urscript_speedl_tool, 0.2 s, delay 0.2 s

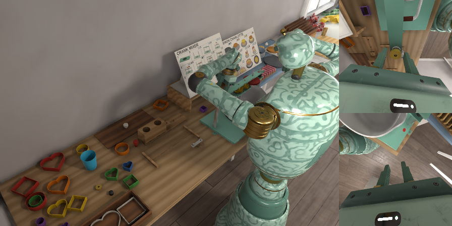R 686 824 1356, -1 100 -2, 3 2 100, 31. L 281 853 1180, -19 98 -9, 46 0 -89, 45. Base. Camera 1943, 0 65 76, 100 0 0

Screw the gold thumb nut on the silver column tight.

speedl(in_tool([0.000, 0.000, 0.000, 0.00, 0.00, 0.00]), a=5) # right
rq_move(184) # right
speedl(in_tool([-0.005, -0.001, 0.005, 0.04, 0.32, 0.01]), a=5) # left
rq_move(150) # left
set_base([0.000, 0.000, 0.00])
